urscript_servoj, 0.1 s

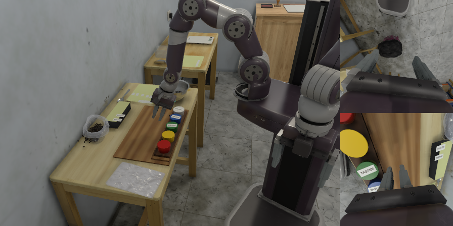R joints 66 26 29 115 -2 -9 92, 215 -533 80, 14 -30 -94, 39 -86 33, 20. L joints -16 4 23 97 0 55 16, 404 90 280, 0 0 -100, 0 100 0, 94. Torso joints 622. Base. Camera 934 162 755, -63 -55 -55, -63 77 -4
servoj([1.1521, 0.4543, 0.5044, 2.0033, -0.0390, -0.1629, 1.6044]) # right
rq_move(200) # right
servoj([-0.2789, 0.0711, 0.4045, 1.6997, 0.0000, 0.9675, 0.2786]) # left
rq_move(0) # left
set_torso([0.622])
set_base([0.000, 0.000, 0.0000])

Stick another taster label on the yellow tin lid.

servoj([1.1732, 0.4926, 0.5845, 1.9501, -0.0141, -0.4678, 1.5802]) # right
